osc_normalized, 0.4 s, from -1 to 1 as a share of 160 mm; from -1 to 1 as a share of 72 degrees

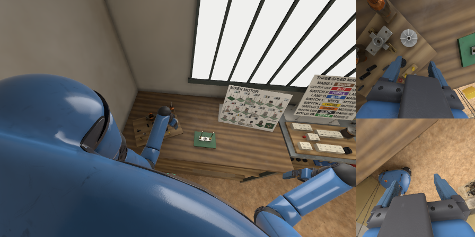R 452 -441 201, 0 0 -100, 0 -100 0, 94. L 471 305 94, 24 -3 -97, -13 -99 0, 72. Base. Head 30 58. Camera 90 34 922, 46 27 -85, 50 -87 0

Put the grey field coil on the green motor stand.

[0.000, 0.000, 0.000, 0.000, 0.000, 0.000, -1.00, 0.065, 0.551, 0.039, 0.021, 0.079, -0.208, -0.53, 0.000, 0.000, 0.000, 0.000, 0.000]
